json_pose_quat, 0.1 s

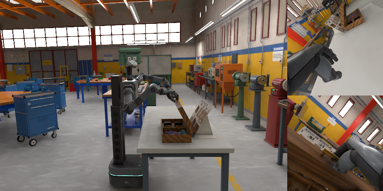R 541 -580 1102, 53 2 -85, 85 3 53, 6, tips 17 36 124, 24 57 124, 6 58 125, -13 40 67. L 527 272 995, 9 -15 -98, -49 85 -17, 34, tips 17 -22 124, 26 -72 124, 6 -72 124, -13 -40 67. Base. Camera 440 -2445 1429, -9 98 -15, 100 9 -3
{"right": {"position": [0.541, -0.580, 1.102], "rotation": [0.190, 0.668, 0.692, 0.198], "gripper": 0.006, "thumb": [0.017, 0.036, 0.124], "index": [0.024, 0.057, 0.124], "middle": [0.006, 0.058, 0.125], "ring": [-0.013, 0.040, 0.067]}, "left": {"position": [0.527, 0.272, 0.995], "rotation": [0.023, -0.259, 0.962, -0.084], "gripper": 0.034, "thumb": [0.017, -0.022, 0.124], "index": [0.026, -0.072, 0.124], "middle": [0.006, -0.072, 0.124], "ring": [-0.013, -0.040, 0.067]}, "base": [0.000, 0.000, 0.000]}

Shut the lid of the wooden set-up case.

{"right": {"position": [0.526, -0.579, 1.094], "rotation": [0.196, 0.663, 0.692, 0.209], "gripper": 0.007, "thumb": [0.017, 0.035, 0.124], "index": [0.024, 0.058, 0.125], "middle": [0.006, 0.059, 0.125]}, "left": {"index": [0.025, -0.072, 0.124], "ring": [-0.013, -0.040, 0.066]}}
